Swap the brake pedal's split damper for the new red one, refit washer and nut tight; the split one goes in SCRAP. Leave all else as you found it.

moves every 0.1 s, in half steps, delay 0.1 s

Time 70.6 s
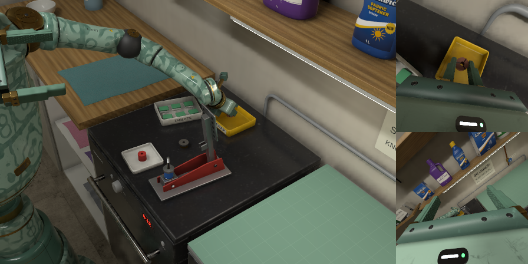C539 R443592409591508540535537414110e373637337 L532730561543575551577500436027e446659553

L500536500
L498528499
L498518499
hold
hold
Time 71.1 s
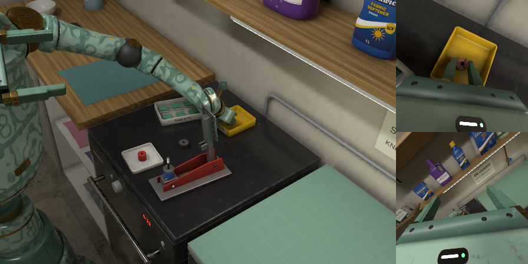C539 R443592409591508540535537414110e373637337 L532739561543575551577500436027e446664548

L500504500
hold
hold
L500504500500500500512
hold
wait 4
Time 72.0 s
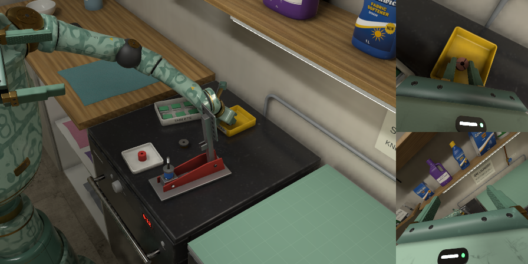C539 R443592409591508540535537414110e373637337 L532739561543574551577500436039e446664547

hold
hold
hold
hold
L500478500
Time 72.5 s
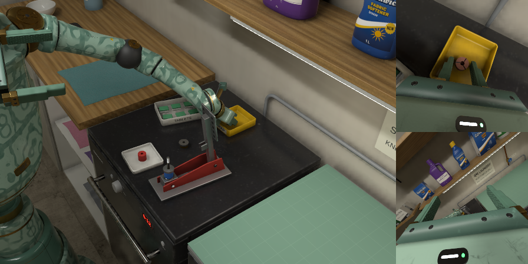C539 R443592409591508540535537414110e373637337 L532739561543574551577500436039e446664547

L497456501
L497442501499504502500
L495442497499508502500
L474456484496510503500e488466552
L453474468496512503503
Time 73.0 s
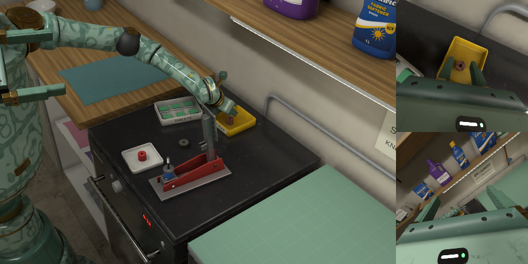C539 R443592409591508541535537414110e373637337 L531727560544575549574500433039e445658556

L430490453495516504500
L414498445495518504500
L407500441494518506500
L406504438496518507500
L405504436496520507500
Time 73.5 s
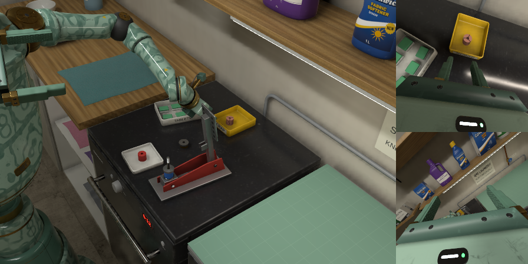C539 R443592409591508541535537414110e373637337 L510724546549578538562499422042e437653571

L407502437496520507503
L404502437496518507500
L406502438496518507500
L406502438496518507500e496502503
L406502438497518505500e502506496
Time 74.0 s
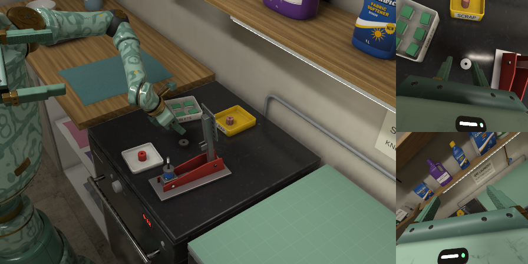C539 R443592409591508541535537414110e373637337 L485724529551582527547500412045e432652576

L405502436497520505500
L407504437496520507503
L417508444498518508500
L431514454499516506500
L458520473498512504500
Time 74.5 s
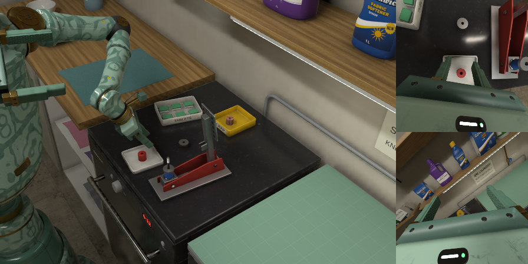C539 R443592409591508540535537414110e373637337 L461726513550585516531500405048e433657573

L482524488498506504500
L495516497499502502500
hold
L498500499
hold
hold
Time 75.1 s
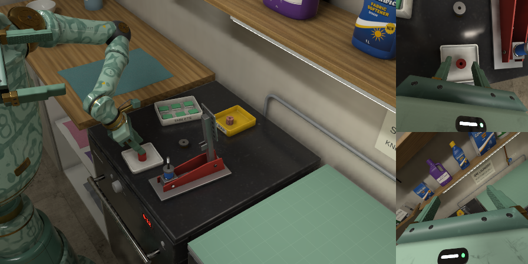C539 R443592409591508540535537414110e373637337 L457730510550586513526500404048e433660571

hold
L502512501
L504524500
L503532499
L503534499
L502528501
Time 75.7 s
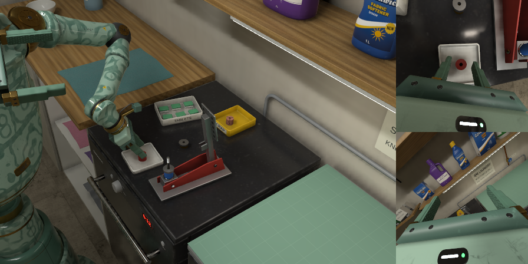C539 R443592409591508540535537414110e373637337 L458734510550586513527500404048e433662570

L498518499
L498508499
hold
hold
L499498502500502500460
